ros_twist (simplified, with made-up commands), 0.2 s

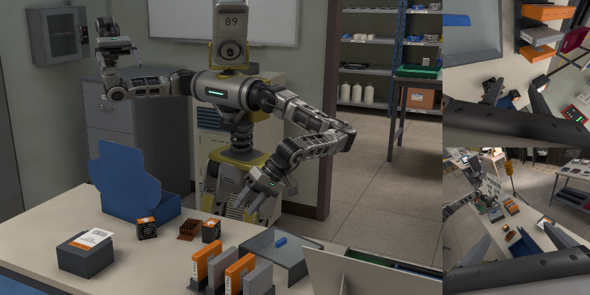R 460 -97 530, 28 78 -56, 94 -33 1, 110. L 452 433 177, 47 -40 -79, 82 -12 55, 52. Base. Camera 1406 1251 791, -69 -65 -32, -68 73 -1

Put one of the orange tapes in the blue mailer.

right_twist: {linear: {x: 0.000, y: 0.000, z: 0.000}, angular: {x: 0.00, y: 0.00, z: 0.00}}
right_gripper: {position: 0.110}
left_twist: {linear: {x: 0.058, y: -0.009, z: -0.004}, angular: {x: 0.50, y: -0.14, z: -0.47}}
left_gripper: {position: 0.047}
cmd_vel: {linear: {x: 0.000, y: 0.000}, angular: {z: 0.00}}
